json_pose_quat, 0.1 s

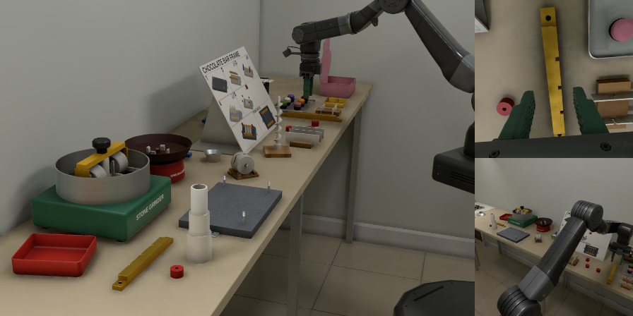R 713 151 93, 0 0 -100, 56 -83 0, 42. Base. Camera -979 1783 639, 75 -58 -32, -61 -79 1
{"arm": {"position": [0.713, 0.151, 0.093], "rotation": [0.000, -0.956, -0.293, 0.000], "gripper": 0.042}, "base": [0.000, 0.000, 0.000]}

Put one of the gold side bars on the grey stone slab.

{"arm": {"position": [0.700, 0.142, 0.063]}}
